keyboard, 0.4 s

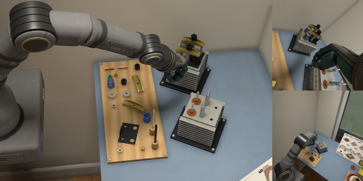R 113 935 830, 0 100 0, 82 0 57, 7, tips 13 30 104, 20 50 105, 6 48 105. Base. Camera 1071, 0 77 64, 100 0 0

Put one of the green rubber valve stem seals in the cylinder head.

> d46 r25 s38 q1 x7
